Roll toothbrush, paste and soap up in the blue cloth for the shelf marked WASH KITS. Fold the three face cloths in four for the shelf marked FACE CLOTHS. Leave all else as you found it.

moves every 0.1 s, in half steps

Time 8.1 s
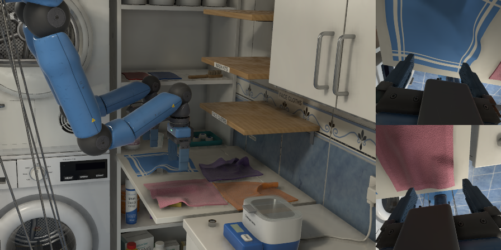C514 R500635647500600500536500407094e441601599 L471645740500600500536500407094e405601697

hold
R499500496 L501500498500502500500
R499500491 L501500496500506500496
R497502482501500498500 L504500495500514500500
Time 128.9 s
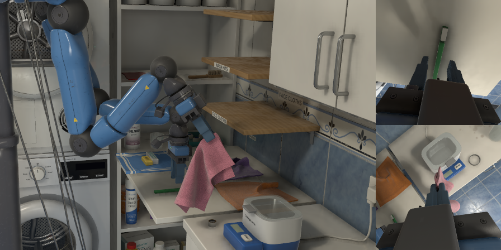C514 R524597593559580490484500401004e433606610 L500658671499600500532500405040e425595698

hold
hold
hold
L498500499
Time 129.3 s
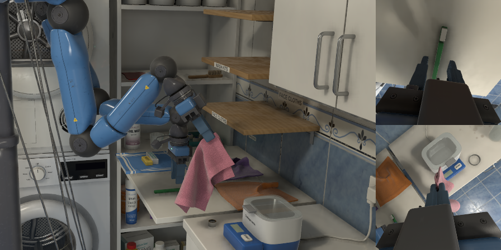C514 R524597593559580490484500401004e433606610 L500658671499600500532500405040e425595698

L496504499
L496506499501500498497
L496508499
L494508498
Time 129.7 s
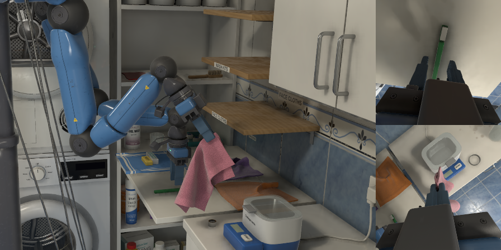C514 R524597593559580490484500401004e433606610 L499660671500600500532500405040e424596698

L494510500
L494510498
L496510499
L498512499
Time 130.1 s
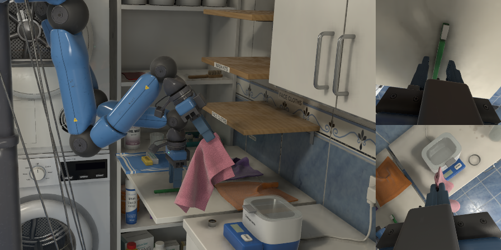C514 R524597593559580490484500401004e433606610 L498662671500600500532500405037e423596698

L500512500
L500510500502500501497
L500510500
L500510500
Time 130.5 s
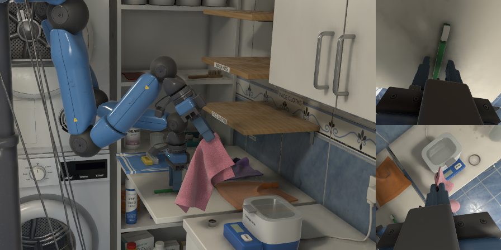C514 R524597593559580490484500401004e433606610 L498664671500600501532501405034e424596698

L500510500
L500510500
L500510500
L500510500
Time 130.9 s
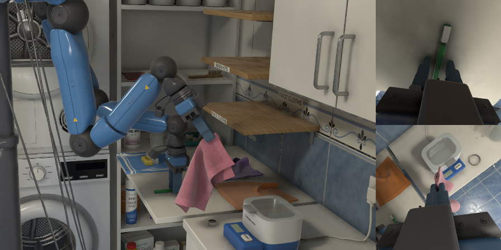C514 R524597593559580490484500401004e433606610 L498667671500600501532501405034e424596698

hold
hold
hold
L499500502500500500497
hold
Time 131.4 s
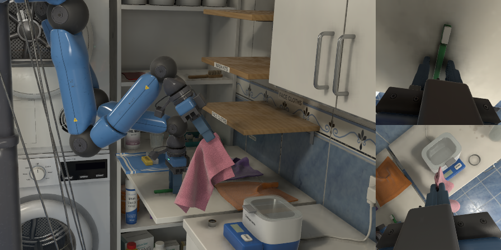C514 R524597593559580490484500401004e433606610 L498667671500600501532501405033e424596698

L500500500
L500500500500500500497
hold
L500500500500500500497
